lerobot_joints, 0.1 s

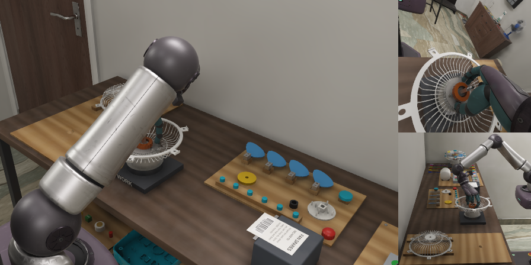R joints 10 50 43 77 3 76 -112, 491 212 107, 0 1 -100, -72 70 0, 56, tips 15 11 124, 24 82 125, 7 82 126, -10 40 66, -21 39 60. Torso joints 636. Base. Camera -205 -542 751, 67 53 -52, 64 -77 3
{"j1.pos": 10.5, "j2.pos": 49.9, "j3.pos": 43.2, "j4.pos": 77.4, "j5.pos": 3.0, "j6.pos": 76.4, "j7.pos": -112.1, "grip.pos": 59, "thumb_x.pos": 15.0, "thumb_y.pos": 11.2, "thumb_z.pos": 124.1, "index_x.pos": 23.5, "index_y.pos": 82.3, "index_z.pos": 125.2, "middle_x.pos": 6.5, "middle_y.pos": 82.4, "middle_z.pos": 125.5, "ring_x.pos": -10.0, "ring_y.pos": 40.1, "ring_z.pos": 65.9, "little_x.pos": -21.3, "little_y.pos": 38.8, "little_z.pos": 59.5, "t1.pos": 636.0, "forward.pos": 0.0, "left.pos": 0.0, "turn_left.pos": 0.0}

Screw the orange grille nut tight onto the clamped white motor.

{"j1.pos": 10.5, "j2.pos": 49.9, "j3.pos": 43.1, "j4.pos": 77.5, "j5.pos": 3.0, "j6.pos": 76.3, "j7.pos": -112.0, "grip.pos": 50, "thumb_x.pos": 15.0, "thumb_y.pos": 15.7, "thumb_z.pos": 124.1, "index_x.pos": 23.5, "index_y.pos": 77.8, "index_z.pos": 125.2, "middle_x.pos": 6.6, "middle_y.pos": 77.9, "middle_z.pos": 125.5, "ring_x.pos": -10.0, "ring_y.pos": 40.1, "ring_z.pos": 66.1, "little_x.pos": -21.0, "little_y.pos": 38.8, "little_z.pos": 59.5, "t1.pos": 636.0, "forward.pos": 0.0, "left.pos": 0.0, "turn_left.pos": 0.0}
